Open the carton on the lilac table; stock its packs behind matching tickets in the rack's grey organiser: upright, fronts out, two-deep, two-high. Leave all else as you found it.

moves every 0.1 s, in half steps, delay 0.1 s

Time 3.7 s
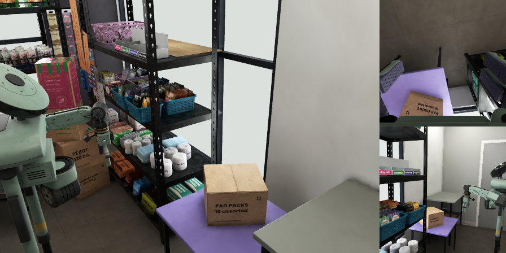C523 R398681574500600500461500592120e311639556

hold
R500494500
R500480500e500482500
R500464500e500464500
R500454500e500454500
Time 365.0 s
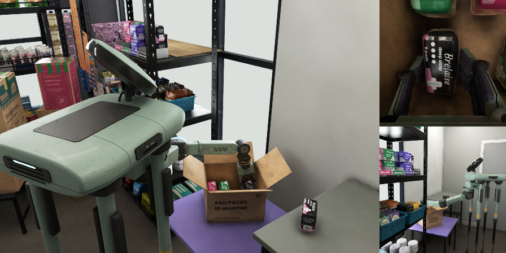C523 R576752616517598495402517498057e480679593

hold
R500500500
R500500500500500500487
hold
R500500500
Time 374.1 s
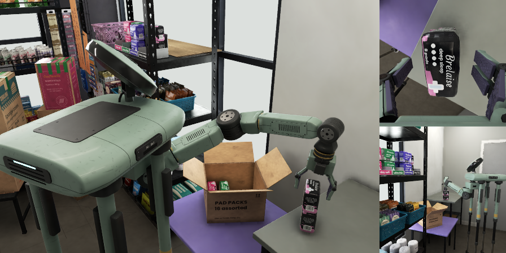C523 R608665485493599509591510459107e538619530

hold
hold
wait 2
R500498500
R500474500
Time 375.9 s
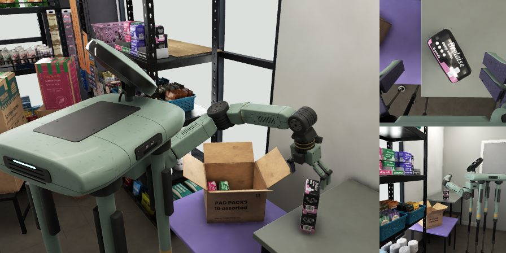C523 R603654488526596510558493419119e530616547

R489502504505532482500e489532544
R490502506504532484500e487530543
R490502506504532484500
R489502504504534484500
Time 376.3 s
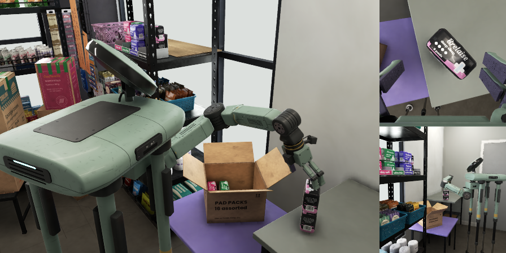C523 R601655488541591505535490407119e527621556

R490502502504534484500
R491504504504532484500
R491504504505532482500
R489502504505534482500
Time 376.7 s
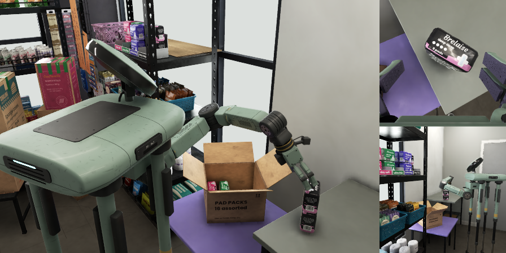C523 R599655489552585497510490401119e522625565

R489502504504532484500
R489502504504532484500
R489502504504532484500
R489504504504532484500
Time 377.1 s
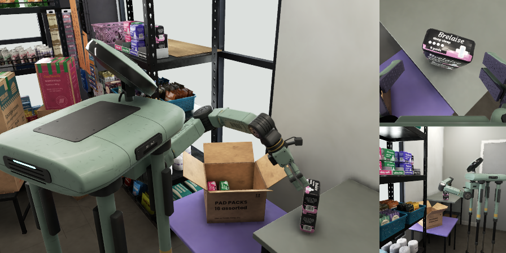C523 R597655490560578485484494401119e516630573

R492508503503532481500
R495532502500528478500
R496560503496522473500
R500584500492512471500e467606535
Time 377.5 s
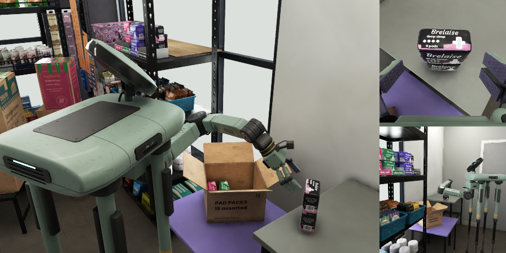C523 R595660490567569473463499407119e510639581

R503594499489504470500
R502580496489502477500
R501562498493500483500
R503532499496500491500
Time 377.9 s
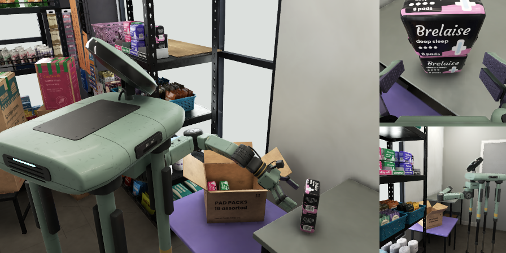C523 R596679490579552466460501409119e501666587

R501512498497500496500
hold
hold
R520506492500496500500
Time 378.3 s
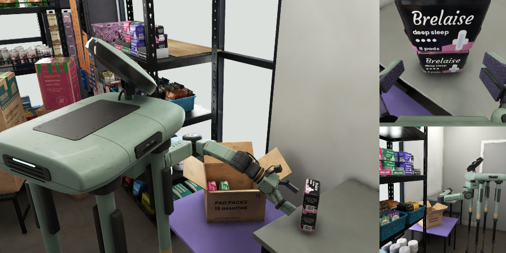C523 R596681490579550465459500409119e500669587

R540512482500492500500
R548516477
R543512481
R537508485
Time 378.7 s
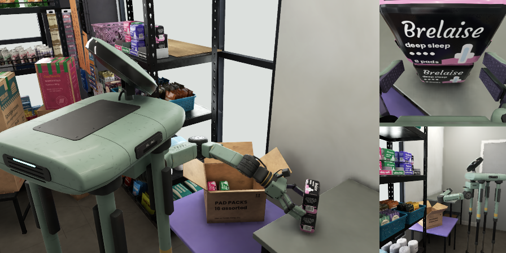C523 R604683486580550468463500407119e509670582

R537506485
R522504491
R508502497
hold
